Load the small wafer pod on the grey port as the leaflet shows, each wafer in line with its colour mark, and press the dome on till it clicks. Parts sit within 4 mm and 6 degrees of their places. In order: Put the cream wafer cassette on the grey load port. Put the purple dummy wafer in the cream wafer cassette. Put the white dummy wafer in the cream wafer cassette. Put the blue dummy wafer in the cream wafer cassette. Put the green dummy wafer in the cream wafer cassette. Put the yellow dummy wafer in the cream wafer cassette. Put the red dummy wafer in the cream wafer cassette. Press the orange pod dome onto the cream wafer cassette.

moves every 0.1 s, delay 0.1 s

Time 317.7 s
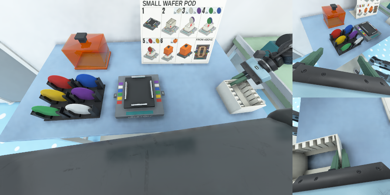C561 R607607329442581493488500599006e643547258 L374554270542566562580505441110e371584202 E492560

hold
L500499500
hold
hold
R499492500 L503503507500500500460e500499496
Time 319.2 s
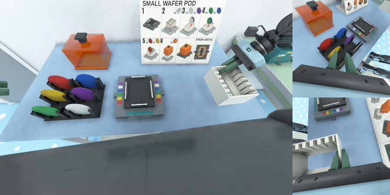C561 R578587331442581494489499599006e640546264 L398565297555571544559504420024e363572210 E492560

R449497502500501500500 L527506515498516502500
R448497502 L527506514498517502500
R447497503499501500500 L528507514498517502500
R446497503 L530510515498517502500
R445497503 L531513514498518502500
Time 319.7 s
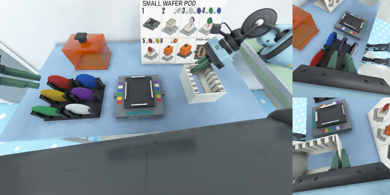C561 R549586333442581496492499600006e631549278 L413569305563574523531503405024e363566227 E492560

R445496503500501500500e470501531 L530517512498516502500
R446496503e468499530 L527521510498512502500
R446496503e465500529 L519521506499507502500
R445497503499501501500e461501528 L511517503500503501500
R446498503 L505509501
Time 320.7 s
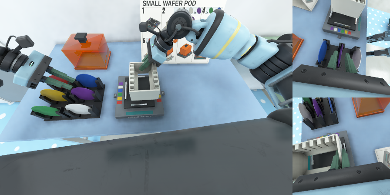C561 R493587337441581497494499600006e594552305 L429581311563577503505500400024e372574245 E492560

R493508500
hold
hold
hold
hold
R501504501499499501500
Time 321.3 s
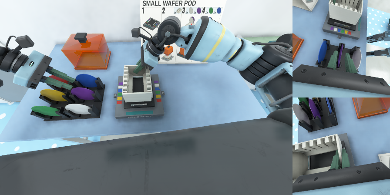C561 R488591337441581498495499600006e590554306 L429581311563577503506500400024e372574245 E492560

R501508501498499501500
R501509500
R500507500
R501506500
R501506499
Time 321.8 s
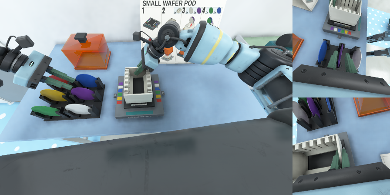C561 R489594337441580496494500600006e590556306 L429581311563577503506500400024e372574245 E492560

R500507499
R500506500499500500500
R500503500
hold
hold
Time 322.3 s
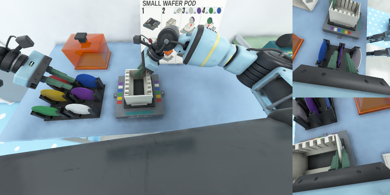C561 R489597337441581496494501600006e590558306 L429581311563577503506500400024e372574245 E492560

R500499500
hold
hold
hold
R500500500500500500520
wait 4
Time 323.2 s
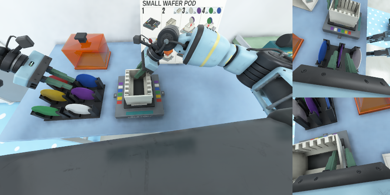C561 R489597337441581496494501600026e590558306 L429581311563577503506500400024e372574245 E492560

hold
R500493500 L500507498
R501485500 L499514497500501500500
R506475500 L499518497
R513468499500500501500 L500520499
R527469496500501502500 L500518499
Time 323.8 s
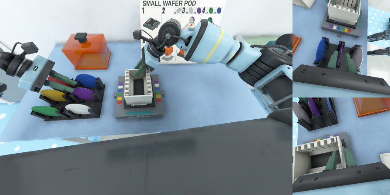C561 R490591337441581496494501600026e591555306 L429586310563577503505500400024e372576243 E492560

R540476492500503502500 L500515500500500500476
R547482490500504503500 L501508500
R548485488500505503500
R548486488500505503500
R547486488500505504540e542492468
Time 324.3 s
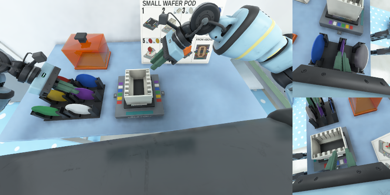C561 R510578333437578501501500600026e611551297 L429593310564577503505500400001e372578240 E492560

R548487488500505504540e541490464
R548486487500504503540
R548486487499504503528
R547487488499504504500
R543488490500504503500
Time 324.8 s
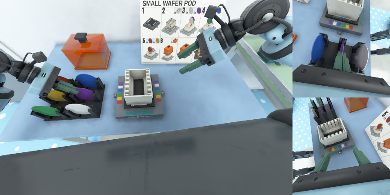C561 R539570326432573507511500599078e636545271 L429593310564577503505500400001e372578240 E492560

R537489491500504502500
R527492494500503502500
R517495496
R508498498
hold
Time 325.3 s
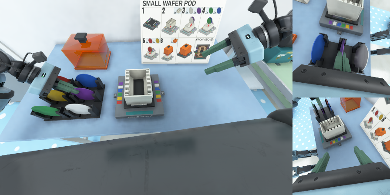C561 R554565322430570511516500599078e642542259 L429593310564577503505500400001e372578241 E492560

hold
hold
Le494491498
Le489482496
Le488478496
L499500500e489478497
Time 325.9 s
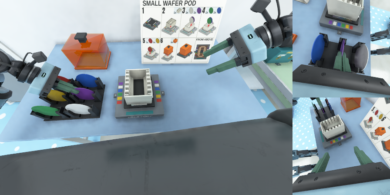C561 R554565322430571511516500599078e643542259 L429593310563577503505500400001e370574240 E492560

Le490479497
Le491480498
Le493481499
Le494482499
Le495485499
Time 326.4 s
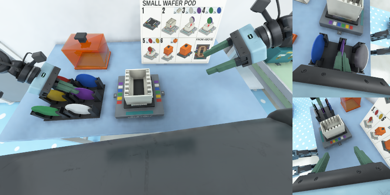C561 R554565322430571511516500599078e643542259 L429593310564577503505500400001e365563239 E492560

hold
hold
hold
hold
L499492500501500501500
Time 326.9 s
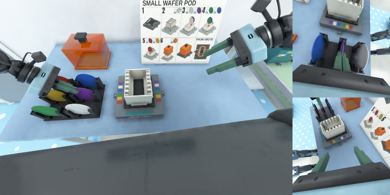C561 R554565322430571511516500599078e643542259 L429592310564577503505500400001e364559238 E492560

L499483500
L500471500
L501462500
L501453501
L504451503
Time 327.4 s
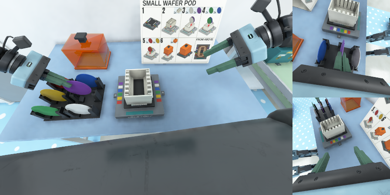C561 R554565322430571511516500599078e643542259 L429578310563577503505501400001e363556240 E492560

L516458511
L530470520
L539484526
L544495529500499500500e525498540
L546500529
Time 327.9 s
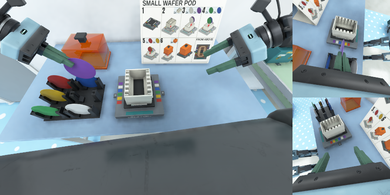C561 R554565322430571511516500599078e643542259 L442562319563578503505500400001e370553256 E492560

L547500528
L549501523
L551501518
L552502511
L552503506
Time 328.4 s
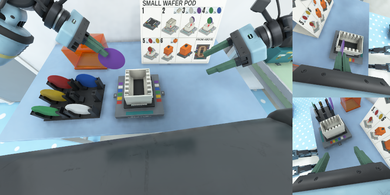C561 R554565322430571511516500599078e643542259 L469562331563578503505500400001e387552275 E492560

L546508503
L537515502
L523517501
L511515501
L504508500
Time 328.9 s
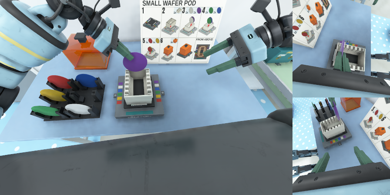C561 R554565322430571511516500599078e642542259 L488569333563578503505500400001e400554283 E492560

hold
L500500500
hold
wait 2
L500506500
L501511500
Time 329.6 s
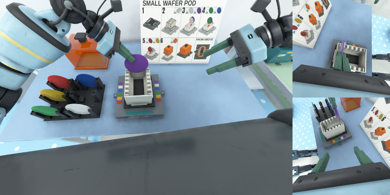C561 R554565322430571511516500599078e643542259 L489570333563577504506500400001e400555283 E492560

L501515499
L500516500
L500517500
L500516500
L500515500
